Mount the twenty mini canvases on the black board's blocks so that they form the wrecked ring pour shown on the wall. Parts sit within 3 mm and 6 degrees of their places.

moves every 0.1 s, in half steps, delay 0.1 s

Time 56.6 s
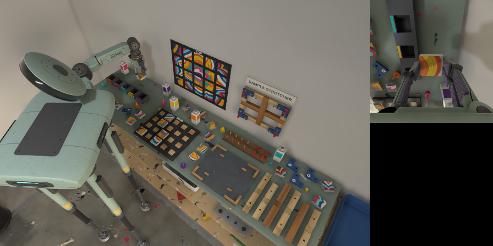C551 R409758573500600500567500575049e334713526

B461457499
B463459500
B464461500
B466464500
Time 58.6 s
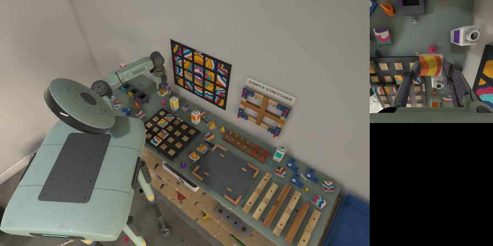C551 R450757528500600500567500574049e372712485

R548496409
R553498403498498499500
R551506400498498499500
R551514400498498499500e519496506
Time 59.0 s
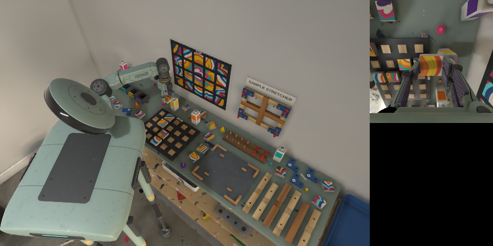C551 R460757509500600501566500576049e374708484

R549532406498498499500e524528521
R543552416e528540527
R533568434498498499500e524534521
R525570454e517528516
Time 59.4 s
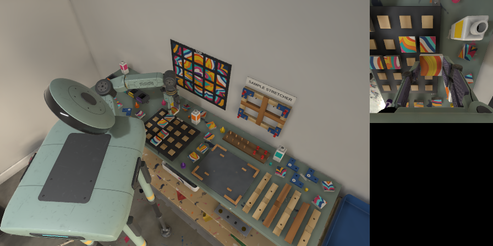C551 R468765492500600500565500576049e378712487

R512564477
R503554493
R500534500
R500516500
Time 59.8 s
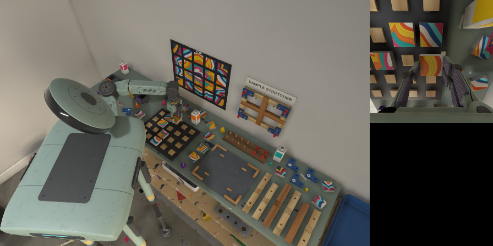C551 R470778488500600500564500577049e380718490

R500504500
hold
hold
hold
R500506500
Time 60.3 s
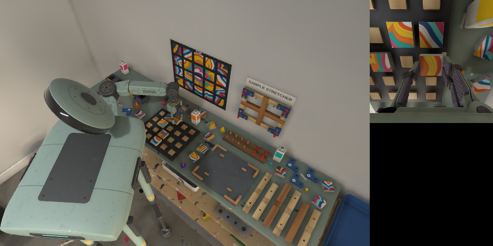C551 R470779488500600500564500577049e380718490

R500514500
R500518500
R500518500
R500514500
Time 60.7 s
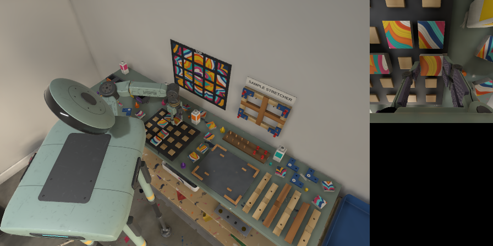C551 R470782488500600500564500577049e380719490

R500510500
R500506500
hold
hold
R500502500500500500510
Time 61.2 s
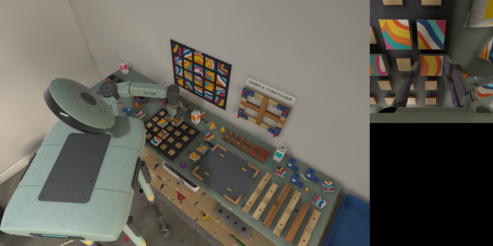C551 R470783488500600500564500577049e380720491

R500502500500500500503
hold
hold
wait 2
R500490500
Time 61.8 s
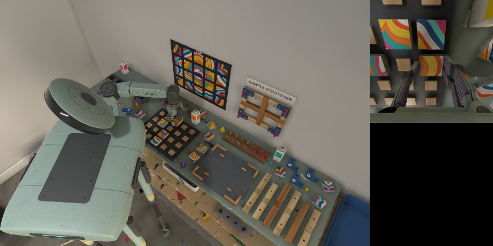C551 R470783488500600500564500577052e380720491

R500476500
R503454508500502500500
R511442522500508500500
R522452546500516500500
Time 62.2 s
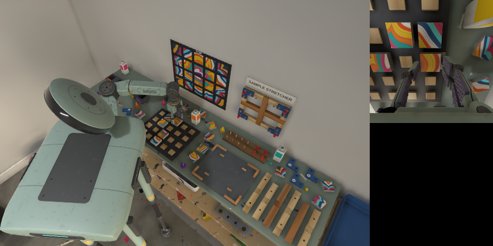C551 R471777489500600500565500576052e380718490

R535474568500522500510
R541492584500524500500
R545498592500526500500
R546502590502526501500
